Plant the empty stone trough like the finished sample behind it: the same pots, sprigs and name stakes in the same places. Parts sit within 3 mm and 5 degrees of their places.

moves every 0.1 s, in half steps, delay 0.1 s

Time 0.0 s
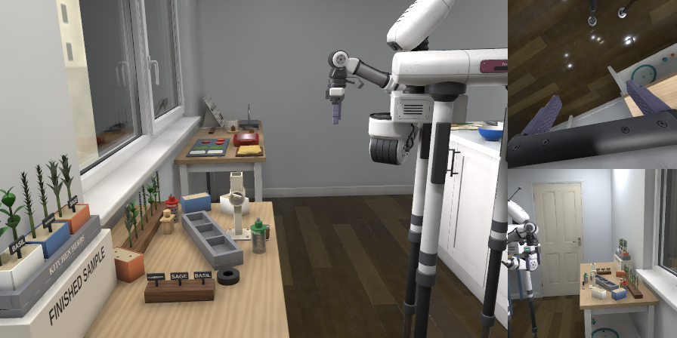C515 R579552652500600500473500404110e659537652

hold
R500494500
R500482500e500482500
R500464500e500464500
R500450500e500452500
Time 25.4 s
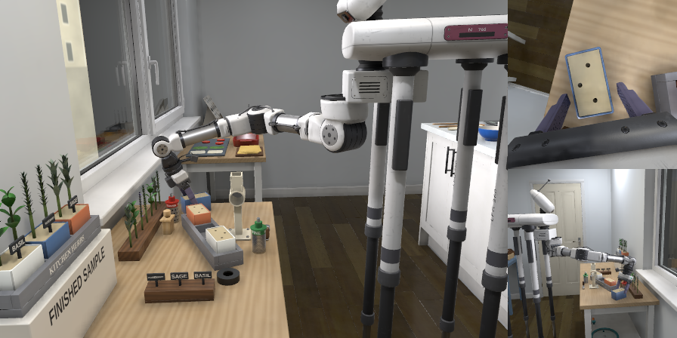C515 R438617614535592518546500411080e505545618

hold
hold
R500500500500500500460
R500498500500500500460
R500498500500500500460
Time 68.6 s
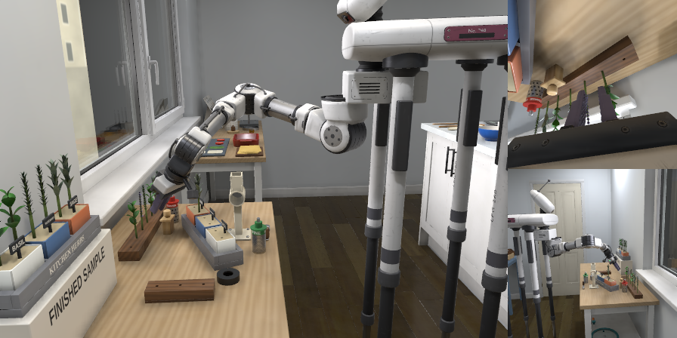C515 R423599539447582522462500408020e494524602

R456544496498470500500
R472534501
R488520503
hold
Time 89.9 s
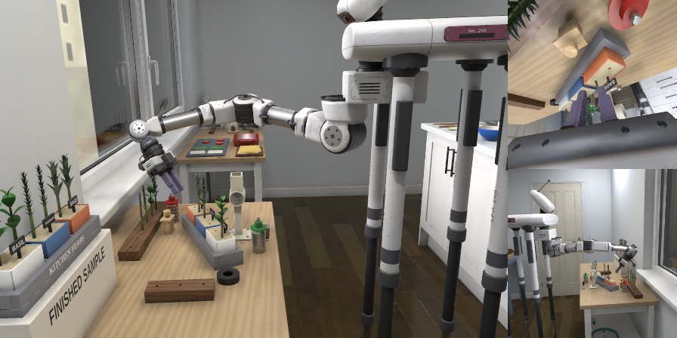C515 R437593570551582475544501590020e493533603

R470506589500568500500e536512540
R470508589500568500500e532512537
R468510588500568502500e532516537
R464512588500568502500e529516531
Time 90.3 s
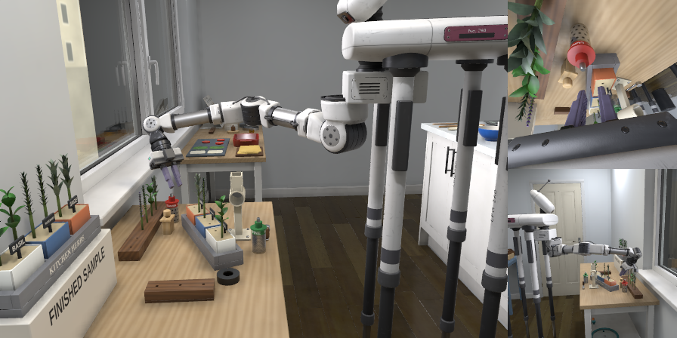C515 R430595588533582453581501558020e500536612

R460514584500568500500e521514521
R454518578500570500500
R445524565500570500500
R438528551500568500500
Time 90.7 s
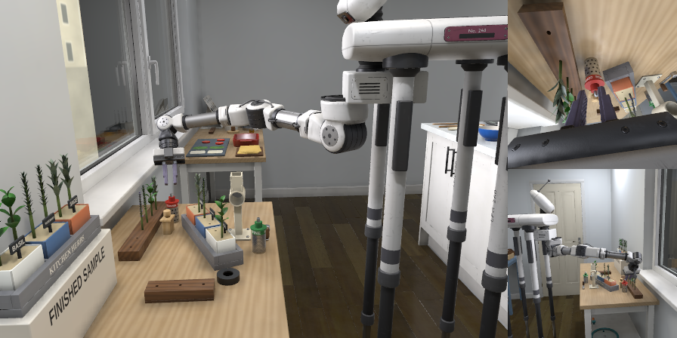C515 R421598606506581442599501511020e505539617

R443532525500554500500
R452534504502540500500
R471532487502522502500
R487526485
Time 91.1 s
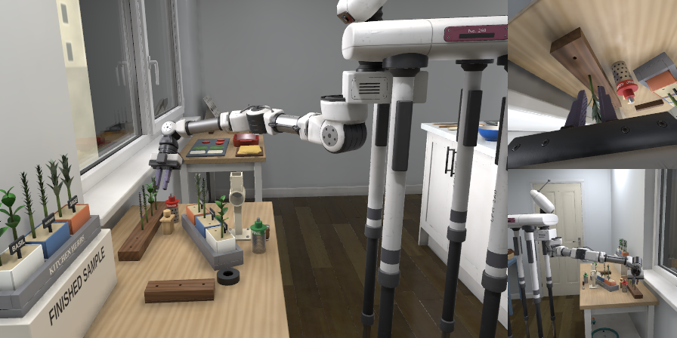C515 R410605610486581444597500475020e505545617

R496514490
hold
R500500498
hold
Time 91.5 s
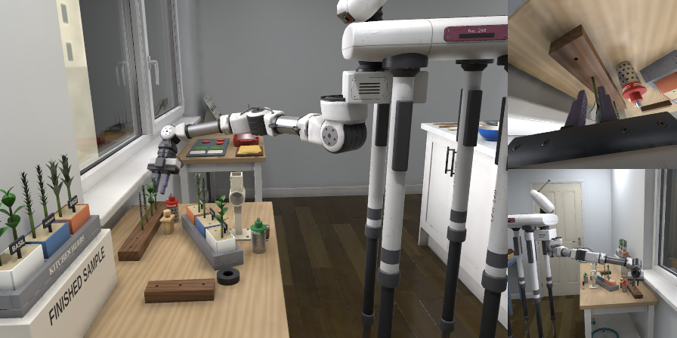C515 R409607608484581444597501474020e505546618

R500502498
R500514492
R497528482
R495536478
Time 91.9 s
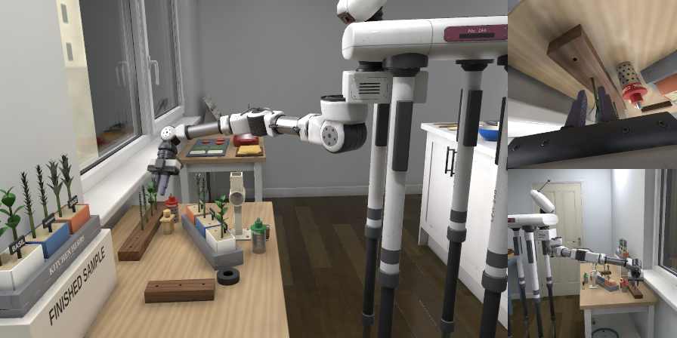C515 R410609607484582444597501474020e505547618

R495534476
R495528480
R497520486
R498512492
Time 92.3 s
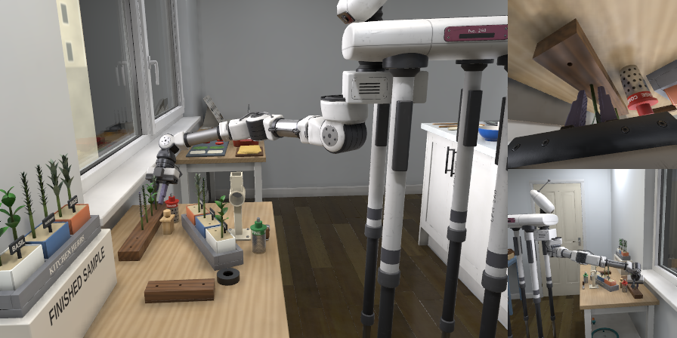C515 R408616603484581444597501474020e505550617

R500504498
hold
hold
R500500500500500500487
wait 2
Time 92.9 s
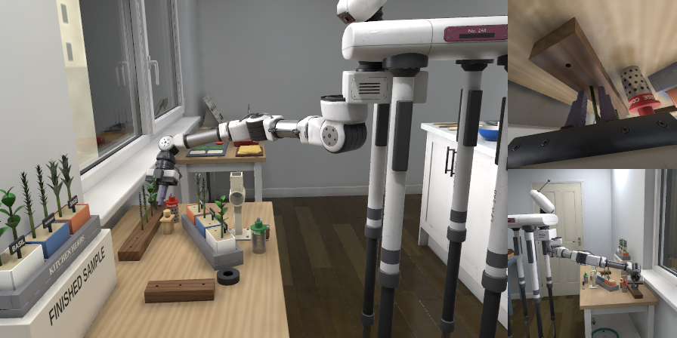C515 R408617602484582444597501474020e505551617

hold
hold
R500500500500500500497
hold
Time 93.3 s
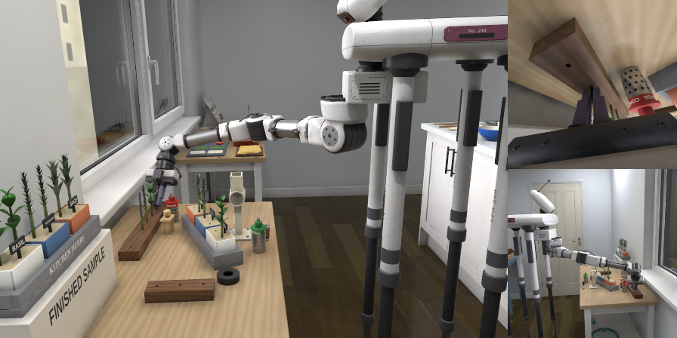C515 R408617602484582444597501474005e504551617

hold
hold
hold
R500488500
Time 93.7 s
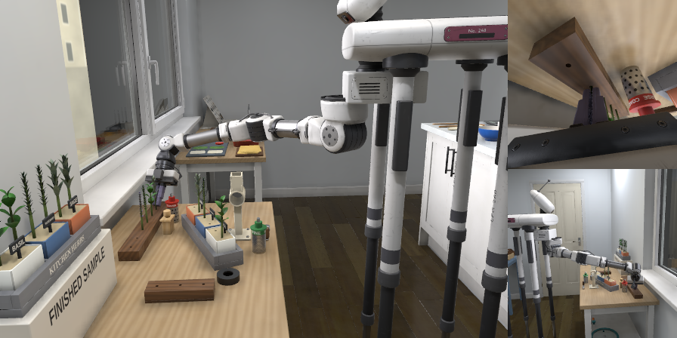C515 R408617602484582444597501474003e504551617

R500476500
R500462500
R502454500
R508448496500492498500
